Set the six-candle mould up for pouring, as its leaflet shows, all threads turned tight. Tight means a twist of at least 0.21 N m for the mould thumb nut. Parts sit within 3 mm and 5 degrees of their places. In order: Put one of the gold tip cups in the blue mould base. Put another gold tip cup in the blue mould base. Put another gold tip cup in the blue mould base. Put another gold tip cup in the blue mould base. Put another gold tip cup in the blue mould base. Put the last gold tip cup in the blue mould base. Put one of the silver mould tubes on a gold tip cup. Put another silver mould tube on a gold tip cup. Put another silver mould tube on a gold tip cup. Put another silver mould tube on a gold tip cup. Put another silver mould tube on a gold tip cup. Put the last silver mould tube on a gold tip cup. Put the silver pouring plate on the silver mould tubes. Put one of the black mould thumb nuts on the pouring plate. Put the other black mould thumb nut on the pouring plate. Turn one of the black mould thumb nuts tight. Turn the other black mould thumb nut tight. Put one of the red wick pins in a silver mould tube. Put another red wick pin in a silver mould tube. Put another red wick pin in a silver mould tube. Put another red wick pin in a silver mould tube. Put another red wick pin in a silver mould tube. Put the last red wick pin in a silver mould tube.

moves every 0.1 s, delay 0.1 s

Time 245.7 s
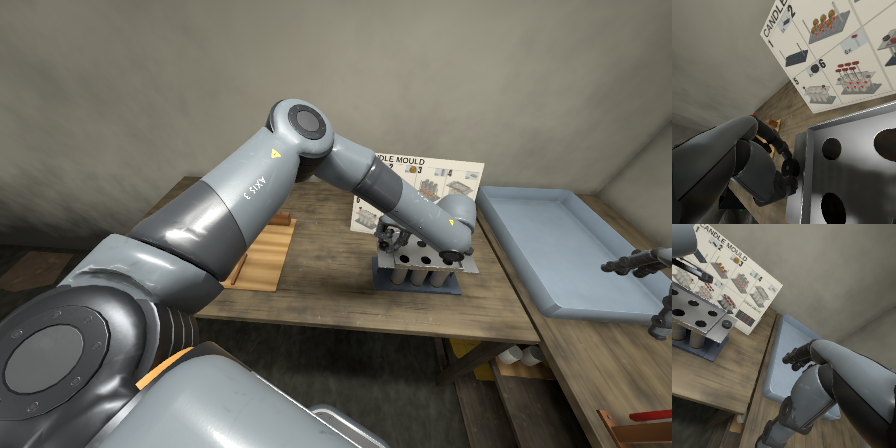C544 R622588294500600500532500595096t517487622i529606623m506607625r482607621e616555181 L533623354467594489557510418012t516474623i525436624m506455563r486458557e483537328 E527545

hold
hold
hold
hold
hold
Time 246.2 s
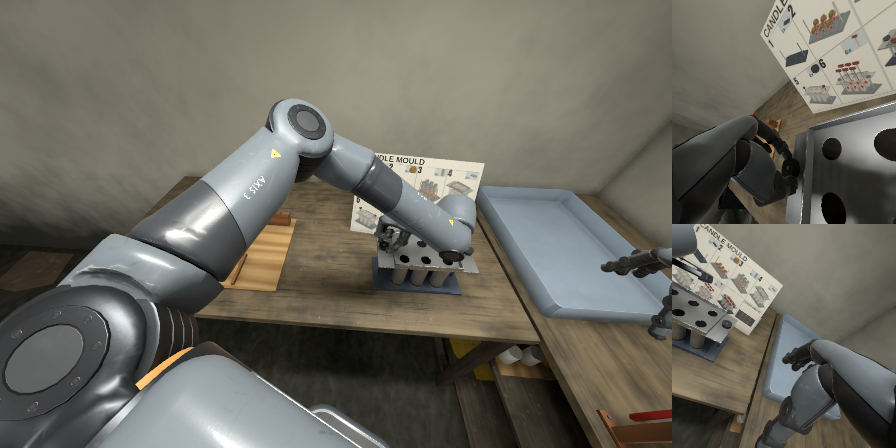C545 R622588294500600500532500595096t517487622i529606623m506607625r482607621e616555181 L533623354467594489557510418012t516474623i525436624m506455563r486458557e483537328 E527545

hold
Rm500498500
Rm500481499r501490501
Rm500456486r504458495
Ri500499500m500444464r505436468
Rm500457457r504447448
Rm500480468r501474453
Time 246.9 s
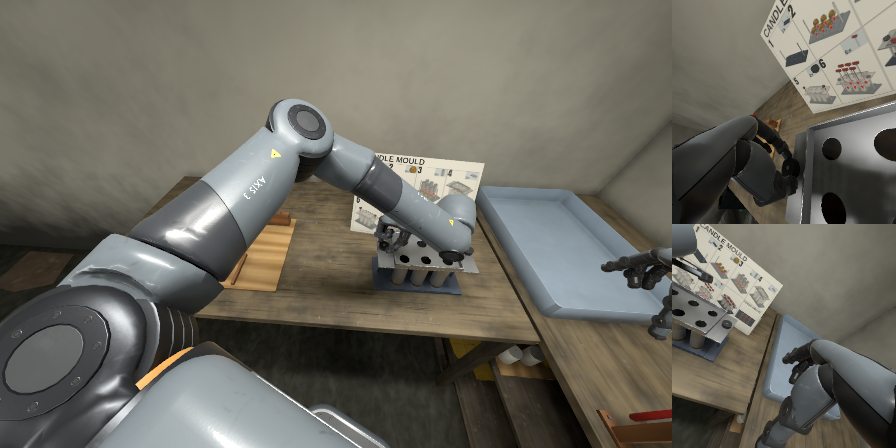C545 R622588294500600500532500595081t517487622i529606624m506564611r486566615e616555181 L533623354467594489557510418012t516474623i525436624m506455563r486458557e483537328 E527545

hold
Rm500498493r500500492
Ri500499501m500499495 Lt504486497i499513496
R499497502t500506502i499489502m500500496 Lt502493499i499506498
